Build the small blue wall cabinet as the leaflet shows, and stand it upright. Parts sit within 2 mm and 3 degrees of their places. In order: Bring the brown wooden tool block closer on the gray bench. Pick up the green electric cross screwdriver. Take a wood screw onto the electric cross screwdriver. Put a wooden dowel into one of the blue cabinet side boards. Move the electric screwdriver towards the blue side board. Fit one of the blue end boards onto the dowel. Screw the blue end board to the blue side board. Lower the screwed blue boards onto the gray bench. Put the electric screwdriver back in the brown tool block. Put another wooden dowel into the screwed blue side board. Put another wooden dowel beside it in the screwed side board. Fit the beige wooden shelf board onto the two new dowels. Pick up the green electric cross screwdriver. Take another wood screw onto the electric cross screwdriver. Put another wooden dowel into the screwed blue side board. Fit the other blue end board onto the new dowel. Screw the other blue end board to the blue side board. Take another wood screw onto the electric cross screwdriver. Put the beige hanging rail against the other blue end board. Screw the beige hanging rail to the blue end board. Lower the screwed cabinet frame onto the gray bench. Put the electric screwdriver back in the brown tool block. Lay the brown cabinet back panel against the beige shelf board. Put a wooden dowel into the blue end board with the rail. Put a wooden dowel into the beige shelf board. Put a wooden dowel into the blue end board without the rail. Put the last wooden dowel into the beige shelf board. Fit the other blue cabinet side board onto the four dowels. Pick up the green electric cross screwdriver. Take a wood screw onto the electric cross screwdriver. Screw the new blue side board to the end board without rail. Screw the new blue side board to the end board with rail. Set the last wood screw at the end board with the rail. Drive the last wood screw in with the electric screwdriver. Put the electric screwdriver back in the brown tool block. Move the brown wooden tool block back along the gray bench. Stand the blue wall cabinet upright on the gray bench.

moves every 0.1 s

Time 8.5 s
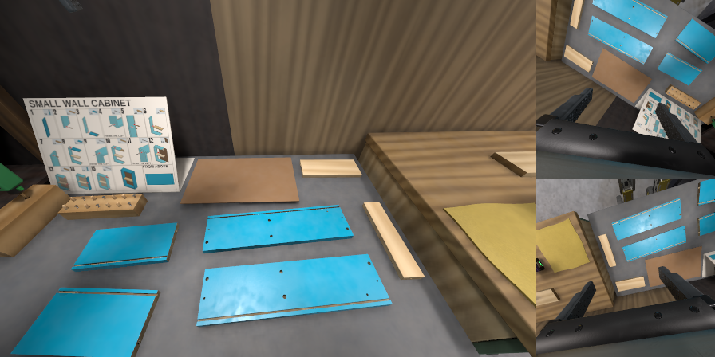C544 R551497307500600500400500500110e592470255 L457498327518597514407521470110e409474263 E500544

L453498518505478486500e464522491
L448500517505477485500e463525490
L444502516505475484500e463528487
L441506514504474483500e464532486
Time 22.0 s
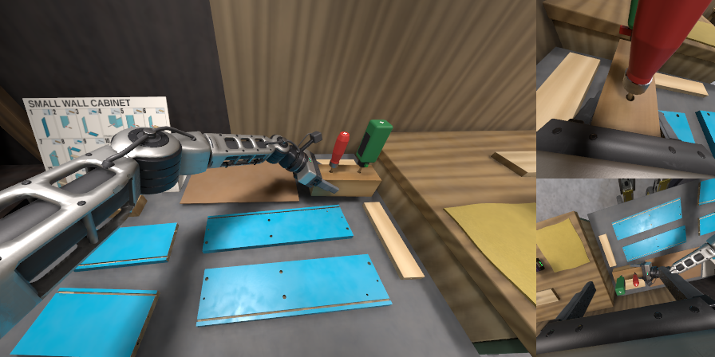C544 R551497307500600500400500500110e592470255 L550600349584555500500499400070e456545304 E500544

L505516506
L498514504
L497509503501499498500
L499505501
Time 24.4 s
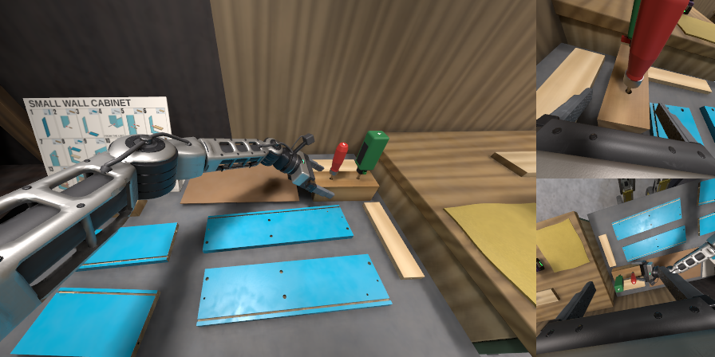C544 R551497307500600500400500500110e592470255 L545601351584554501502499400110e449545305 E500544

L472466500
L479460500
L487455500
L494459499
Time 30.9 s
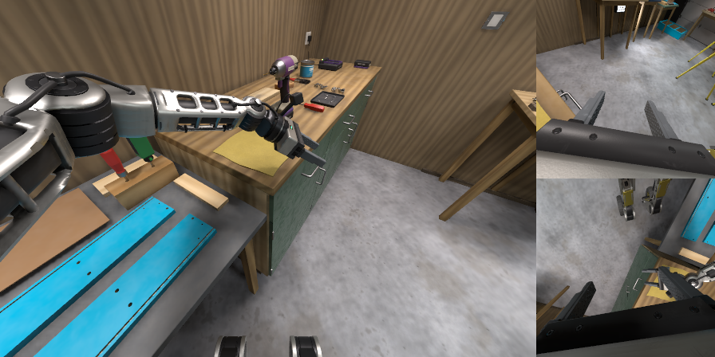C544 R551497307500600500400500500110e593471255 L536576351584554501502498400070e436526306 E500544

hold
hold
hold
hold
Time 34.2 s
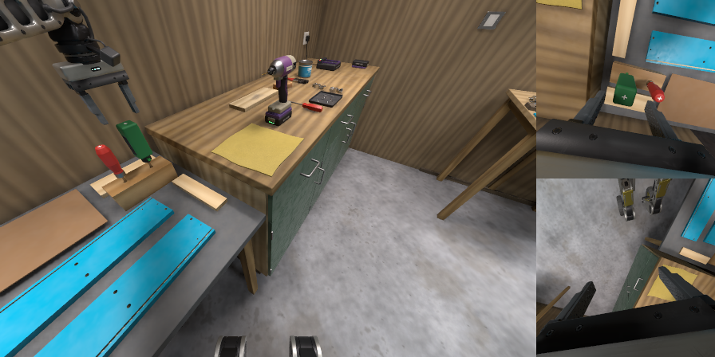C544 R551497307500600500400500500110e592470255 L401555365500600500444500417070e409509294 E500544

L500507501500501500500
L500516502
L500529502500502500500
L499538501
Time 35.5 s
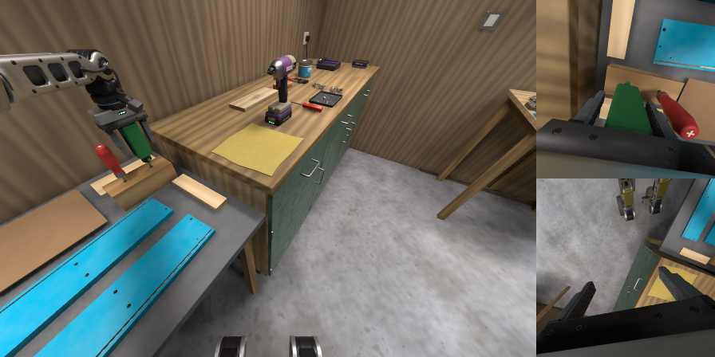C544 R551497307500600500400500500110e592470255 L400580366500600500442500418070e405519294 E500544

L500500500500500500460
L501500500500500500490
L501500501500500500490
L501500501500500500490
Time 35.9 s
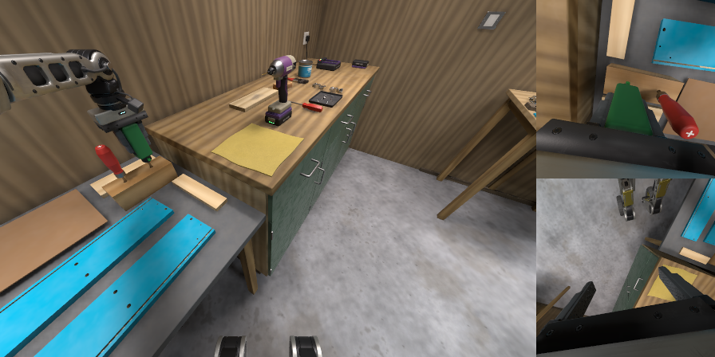C544 R551497307500600500400500500110e593470255 L400580366500600500442500418042e405519294 E500544

hold
hold
L500500500
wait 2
L500492500
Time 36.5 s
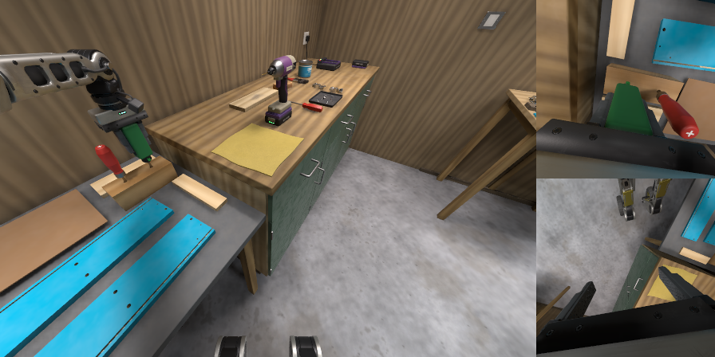C544 R551497307500600500400500500110e592470255 L400580366499600500442499418042e405519294 E500544

L500484500
L500472500
L501465500
L501461500
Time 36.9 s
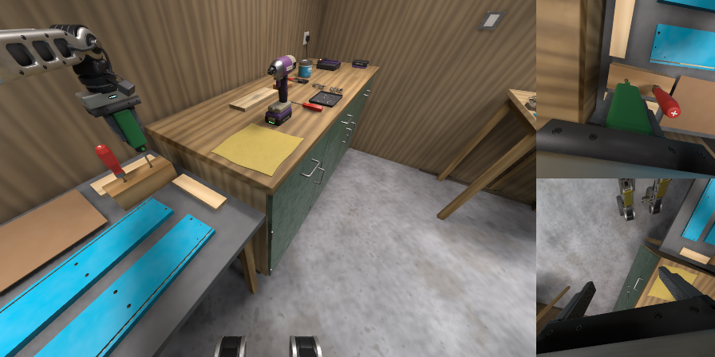C544 R551497307500600500400500500110e593470255 L400568366500600500442500418042e406515294 E500544

L501462499500499500500
L502460493500494500500
L504458486500488500500e494475486
L507455474500479500500e483468474
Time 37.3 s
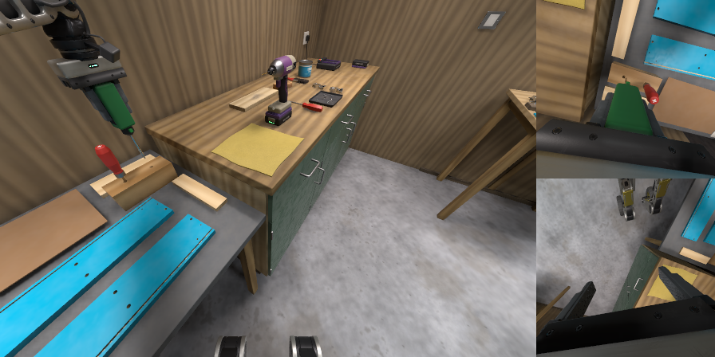C544 R551497307500600500400500500110e593470255 L401553363500600500450500414042e407507291 E500544

L510454463500471499500e476467465
L513455456500467499500e475470460
L514459453500466499500e478475460
L515464451499466499500e480480460
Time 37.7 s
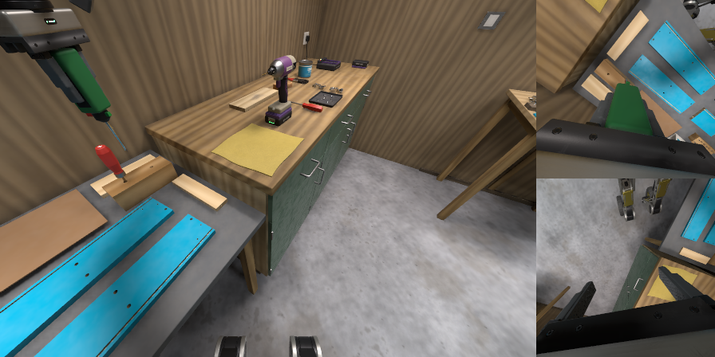C544 R551497307500600500400500500110e593470255 L406535346500600501493501400042e397494275 E500544

L515469449499466499500e482485461
L515476450499466499500e481494465
L515482451499465499500e481502469
L514489453499465499500e481509474
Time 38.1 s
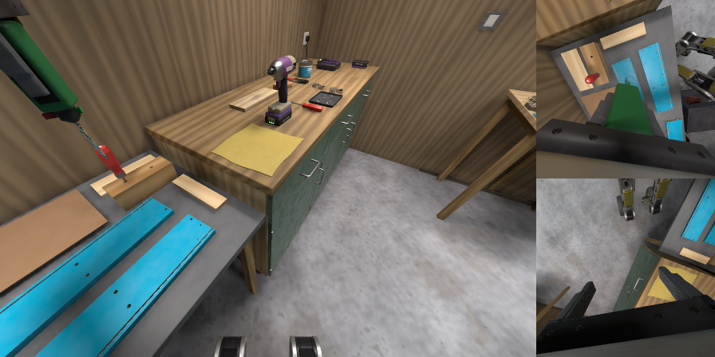C544 R551497307500600500400500500110e593470255 L413524322500600501549501413042e388491260 E500544

L513496457499467500500e483512478
L510501467499473500500e486513485
L507503478499480499500e490512492
L504502489500489499500
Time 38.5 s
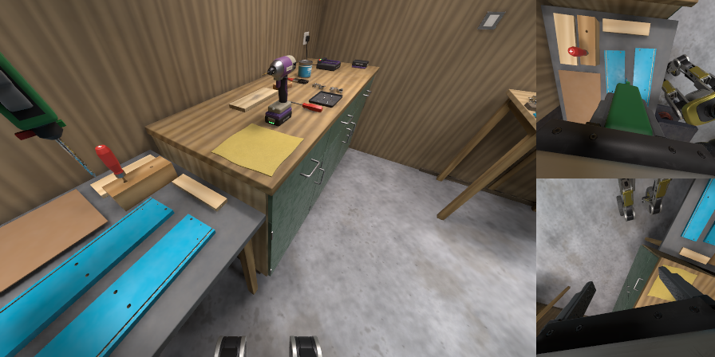C544 R551497307500600500400500500110e593470255 L417524310500600500576500435042e382496253 E500544

hold
L500499500
hold
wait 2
B499500505
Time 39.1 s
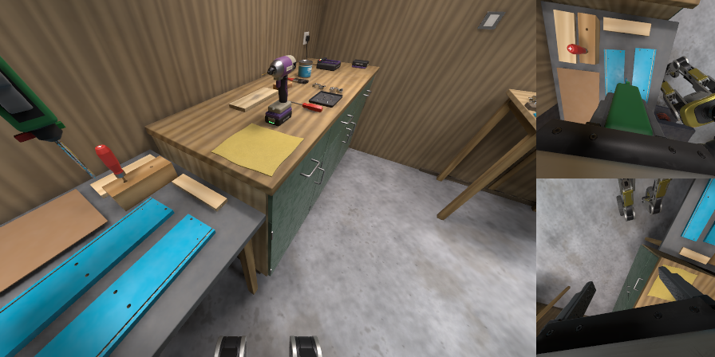C544 R551497307500600500400500500110e593470255 L417524310500600501577500436042e382497252 E500544

B495500519
B491500537
L499499498500500500500 B487499551
R498499499 L499499498 B486499556
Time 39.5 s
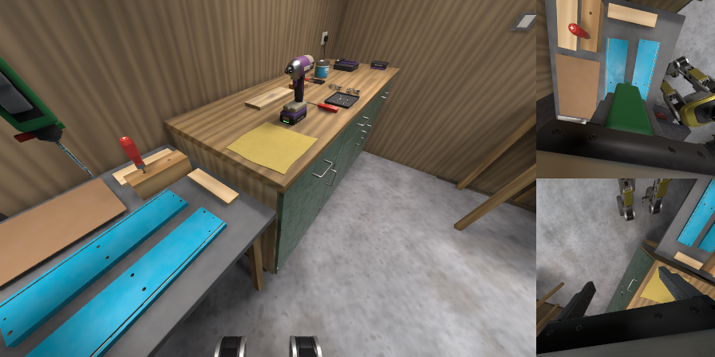C544 R551497307500600500400500500110e593470255 L417524310500600501577500436042e382497252 E500544

B487499551
B491500538
R501501501 B496500519
R502501501
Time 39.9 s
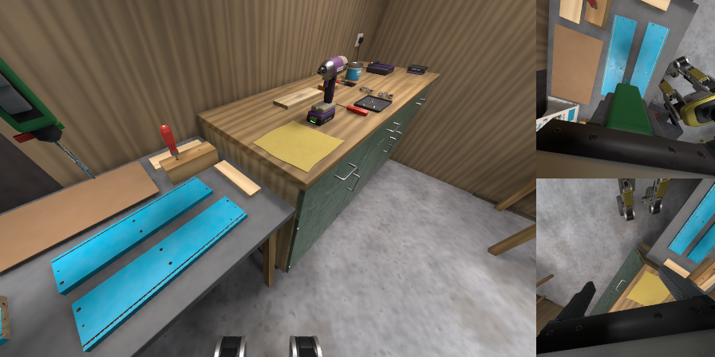C544 R551497307500600500400500500110e592470255 L417524309500600501577500436042e382497253 E500544

L502499502
hold
hold
hold
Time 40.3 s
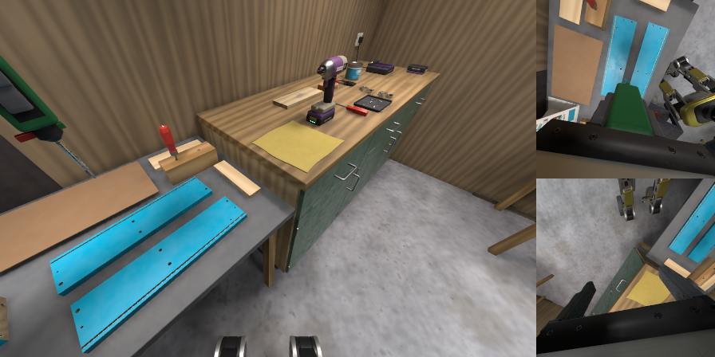C544 R551497307500600500400500500110e593470255 L417524310500600500577500436042e382497253 E500544

hold
hold
L499499500
L497499502500502500500
L494500506500504500500
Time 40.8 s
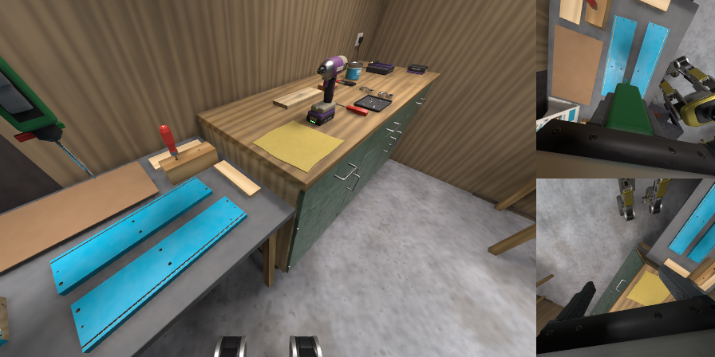C544 R551497307500600500400500500110e592470255 L417524310500600500576500435042e382497253 E500544

L489501509500505500500
L484502512500507500500e498508507
L478503513500509500500e497511508
L472505515500510501500e497512507
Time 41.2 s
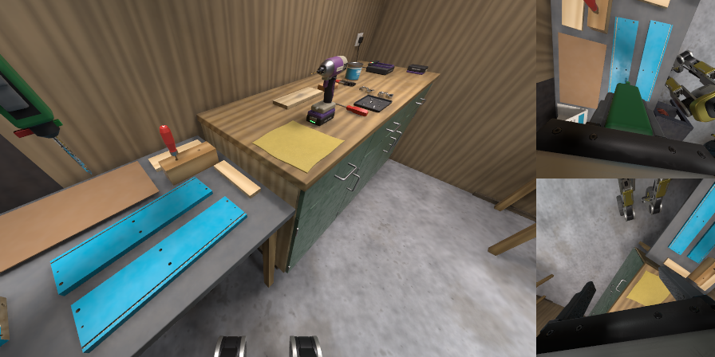C544 R551497307500600500400500500110e592470255 L411525314501600500570500429042e381500255 E500544

L466508515500510501500e496514506
L459511514500510501500e494517505
L452515511500510501500e493519501
L445519506500510500500e492519498
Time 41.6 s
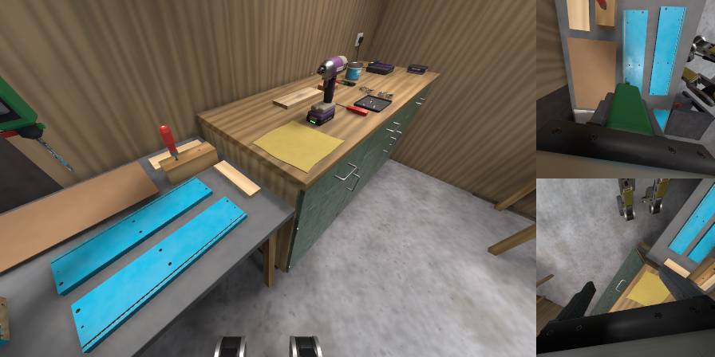C544 R551497307500600500400500500110e593470255 L393531321500600500557500418042e379507257 E500544

L439522500500510501500e491520493
L432526492500509501500e489525489
L430529484500508501500e489528486
L433530477500507501500e490527483
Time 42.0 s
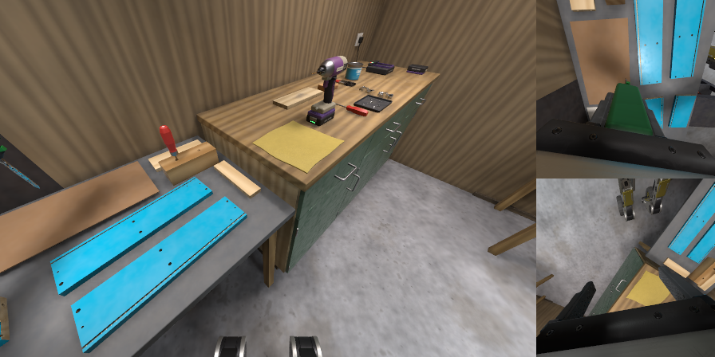C544 R551497307500600500400500500110e593471255 L365542318500600499546499411042e374517253 E500544

L434530468500506501500e491526479
L432531456500506501500e491523473
L432531445500506501500e493520466
L436528437500506501500
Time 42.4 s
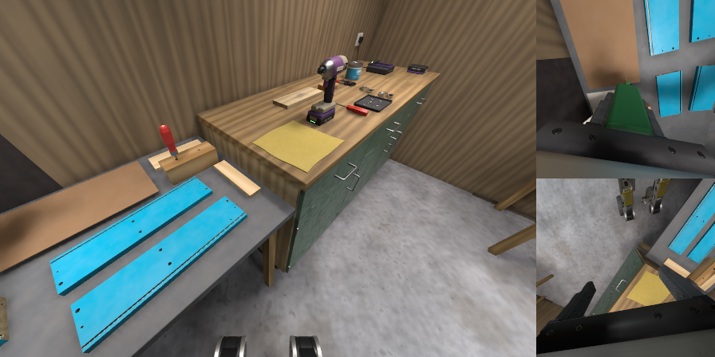C544 R551497307500600500400500500110e593470255 L336556300499600499537499407042e371527242 E500544

L443524432500506501500
Re500500501 L452519430500506502500e499509465
L460514431500505502500e501504467
Re501500500 L466509432500504502500e502500469
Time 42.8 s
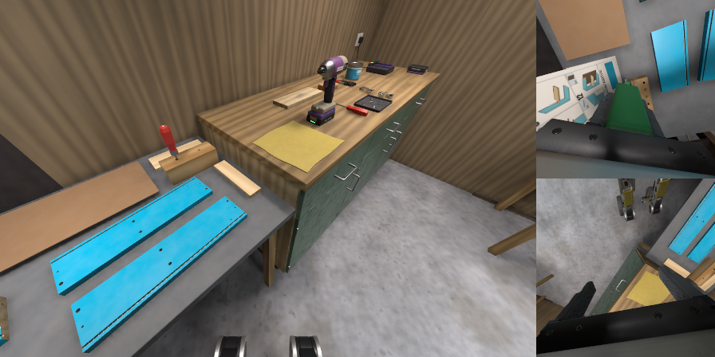C544 R551497307500600500400500500110e593471255 L315565271498600499529500404042e370531228 E500544

L475506439500504501500e503500475
Re500501500 L482502448500504501500e503498480
L487500458500503500500
L491499467
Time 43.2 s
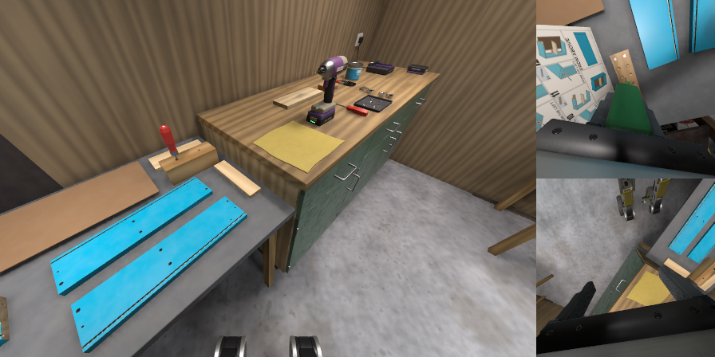C544 R551497307500600500400500500110e593471255 L307567248498600500524500403042e371531219 E500544

L494498478500501501500
L497499488
L500499495
hold
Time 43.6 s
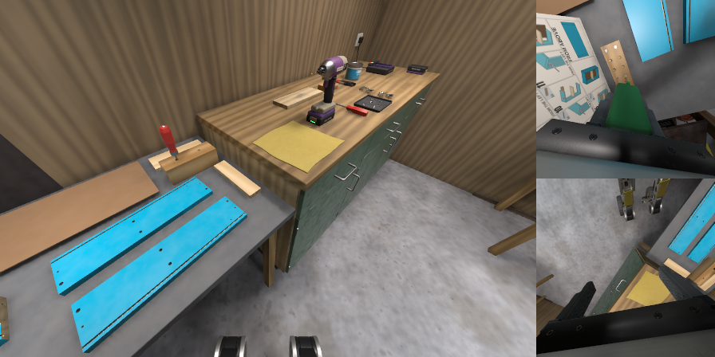C544 R551497307500600500400500500110e593471255 L305567241497600500523501403042e372530216 E500544

hold
hold
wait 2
L500498502
hold
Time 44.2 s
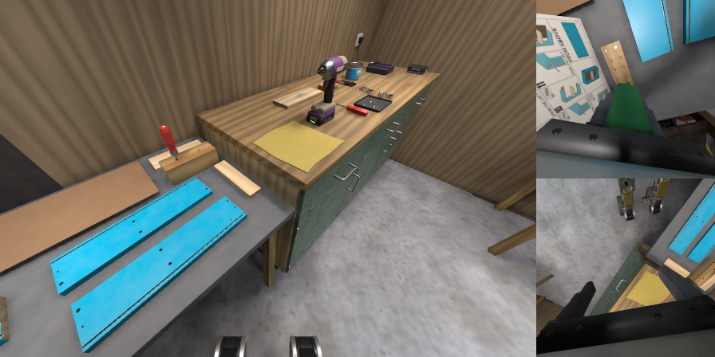C544 R551497307500600500400500500110e593471255 L305567241497600500523501403042e372530216 E500544

hold
L501499499
hold
hold
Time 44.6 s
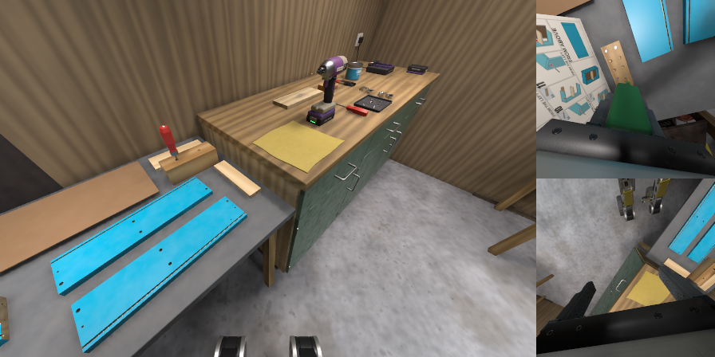C544 R551497307500600500400500500110e593471255 L305566241497600500523500403042e372530216 E500544

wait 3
L500501501
L500504501
L500506500
L500508499
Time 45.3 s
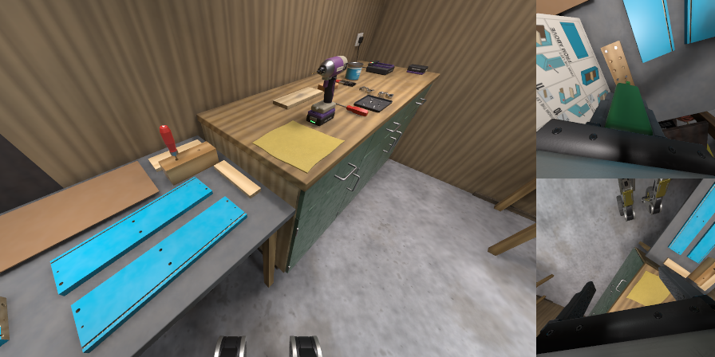C544 R551497307500600500400500500110e593471255 L305568242497600500523500403042e372531216 E500544

L500507500
L500506500
L500505500
L500507500
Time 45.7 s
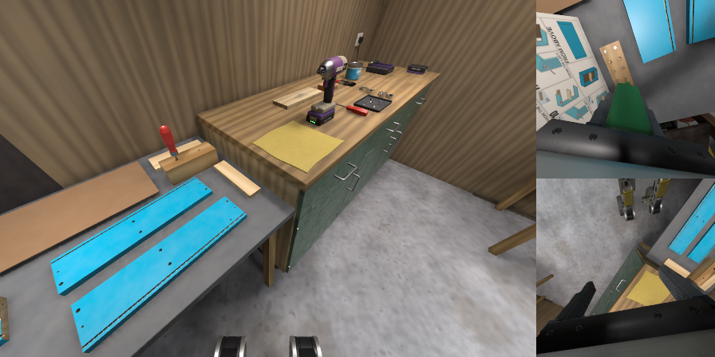C544 R551497307500600500400500500110e592471255 L305571242497600500523500403042e372531215 E500544

L499508500
L498509500
hold
hold
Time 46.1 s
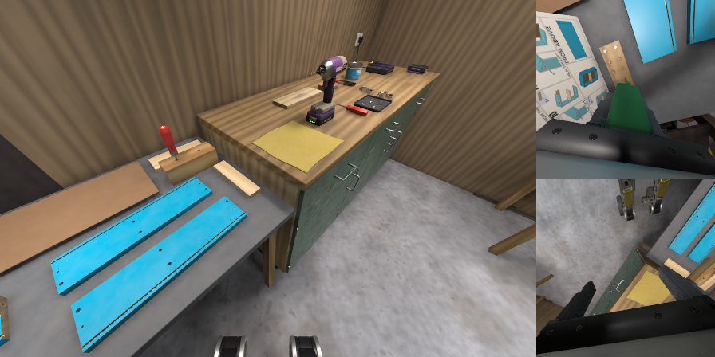C544 R551498307500600500400500500110e592471255 L305571242497600500524500403042e371531215 E500544

L498507500500501499500
hold
L499507500
hold
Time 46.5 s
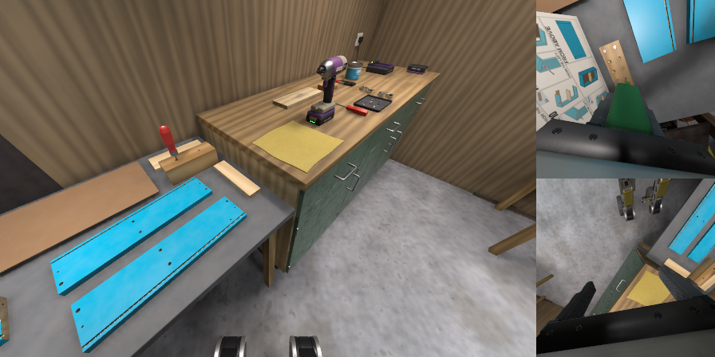C544 R551498307500600500400500500110e592471255 L305571242497600499523500403042e371531215 E500544

hold
hold
hold
hold
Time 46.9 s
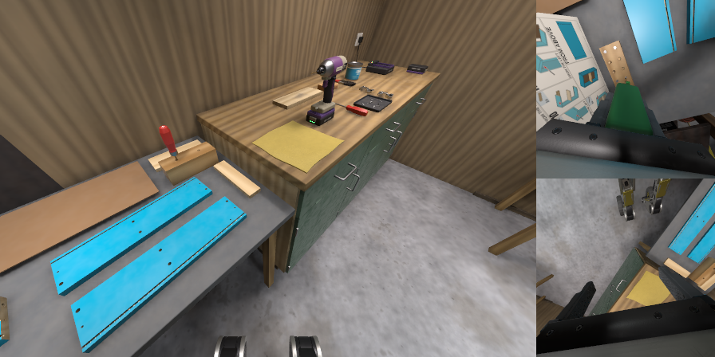C544 R551498307500600500400500500110e592471255 L305571242497600500523500403042e371531215 E500544

hold
hold
hold
hold
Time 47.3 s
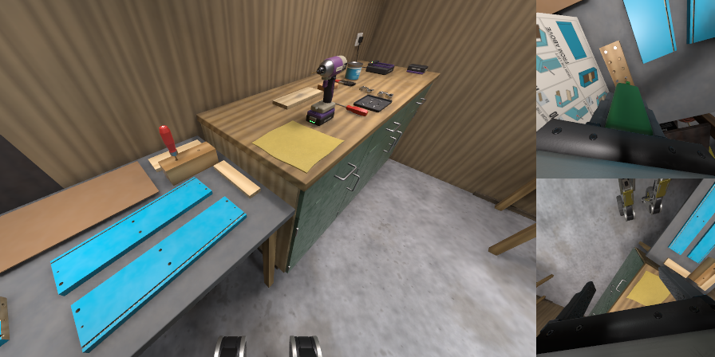C544 R551498307500600500400500500110e592471255 L305571242497600500523501403042e371531215 E500544

hold
hold
hold
hold
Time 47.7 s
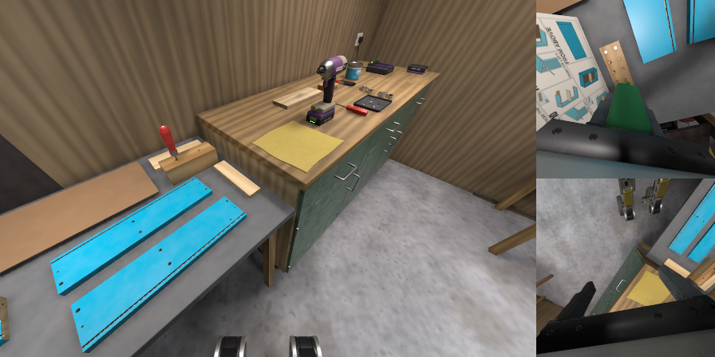C544 R551497307500600500400500500110e592471255 L305571242497600500523500403042e371531215 E500544

hold
hold
hold
hold
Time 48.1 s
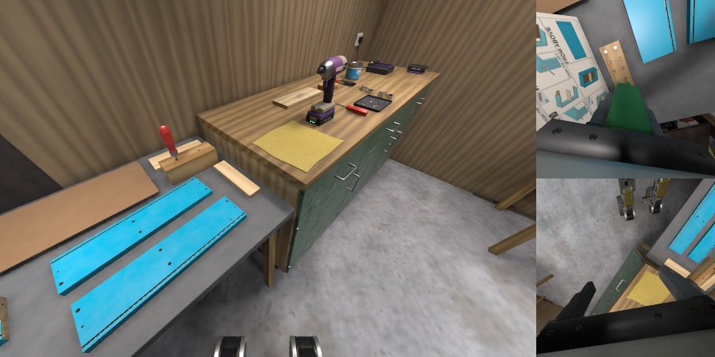C544 R551497307500600500400500500110e592471255 L305571242497600500523500403042e371531215 E500544

hold
hold
hold
hold
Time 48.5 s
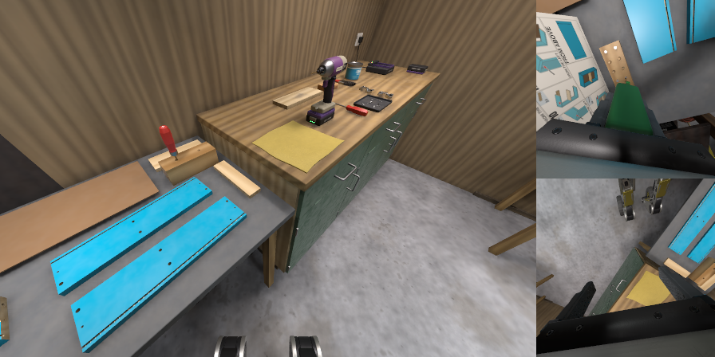C544 R551497307500600500400500500110e592471255 L305571242497600500523500403042e371531215 E500544

hold
hold
hold
hold
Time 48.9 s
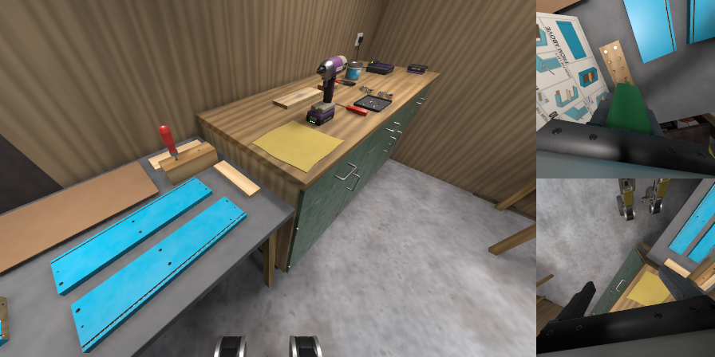C544 R551497307500600500400500500110e592471255 L305571242497600500523500403042e371531215 E500544

hold
hold
L498506499
L498501499
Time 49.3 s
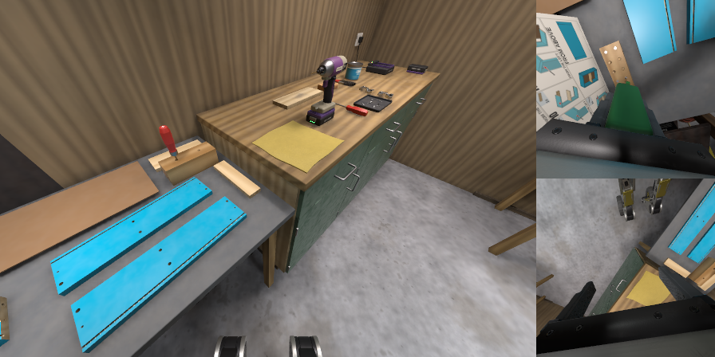C544 R551497307500600500400500500110e592471255 L305571242497600500523501403042e371531215 E500544

L498495499
L499484500
L501473501
L501471500
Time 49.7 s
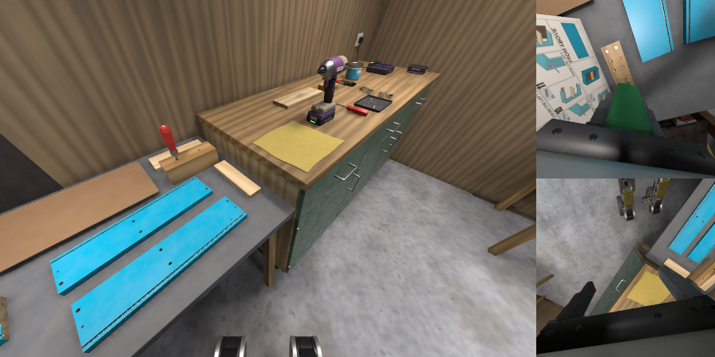C544 R551497307500600500400500500110e593471255 L305567242498600500523500403042e372529217 E500544

L502473501
L512476508500499500500
L525479515500498500500e505494481
L539482523500498500500e508490471
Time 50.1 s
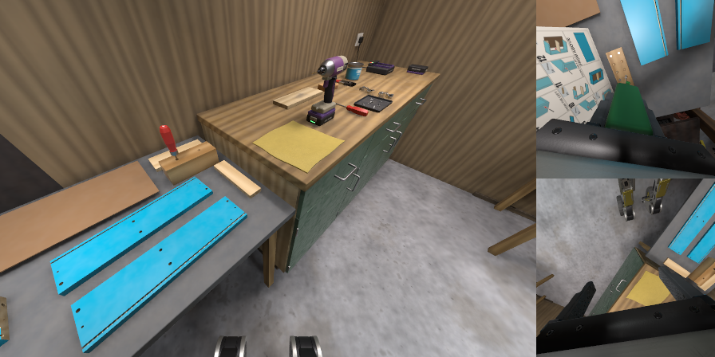C544 R551497307500600500400500500110e593471255 L310555245497600500524500403042e372527215 E500544

L549484528500497499500e510483471
L554485531501497499500e511477475
L555484532501497499500e511472483
L555484532501497498500e511468490
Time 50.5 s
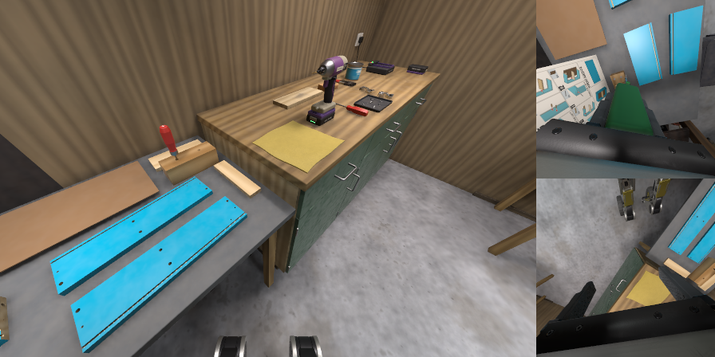C544 R551497307500600500400500500110e593471255 L328549256497600499527500404042e377517205 E500544

L555484532500497498500e511464497
L555484532500497499500e512462502
L555484533501497499500e511466507
L554484533e510469511
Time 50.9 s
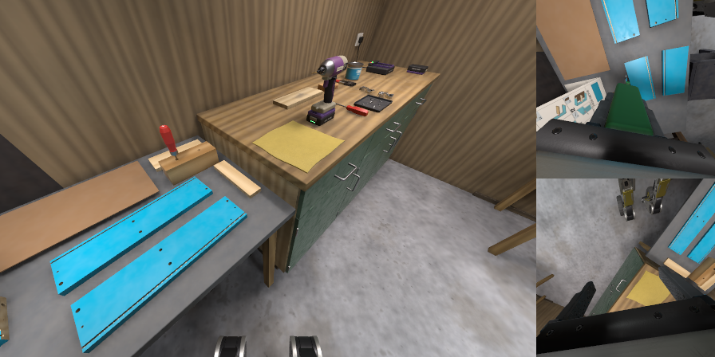C544 R551497307500600500400500500110e593471255 L354542271498600499532500405042e381502206 E500544

L554484532501498499500e506476516
L554484532501497499500e502483520
L553484532501497499500e501486524
L552484531501497499500e503483527
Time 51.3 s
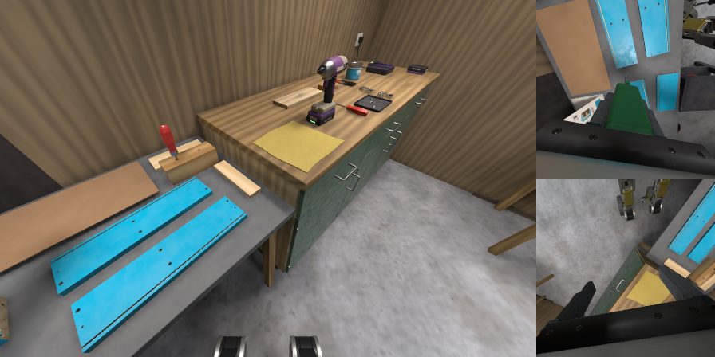C544 R551497307500600500400500500110e593471255 L374536283498600499535500406042e383494214 E500544

L552484531501497498500e508478529
L553484531501497498500e514473531
L554484532501497499500e516474534
L554484533501497499500e520474536
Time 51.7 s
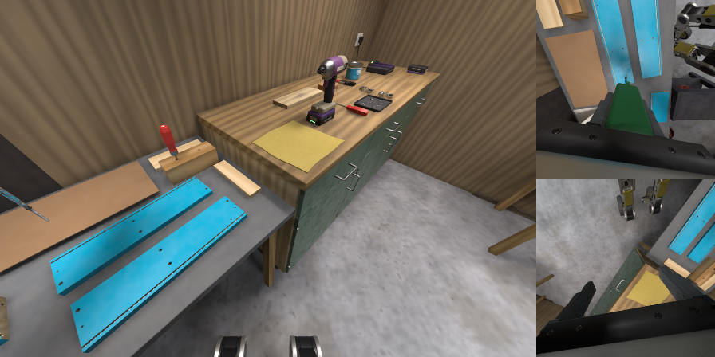C544 R551497307500600500400500500110e593471255 L398529298499600499539500408042e388483228 E500544

L552484531501497499500e518480537
L543487526501497499500e514488532
L531490518e508496525
L517494510e503500514
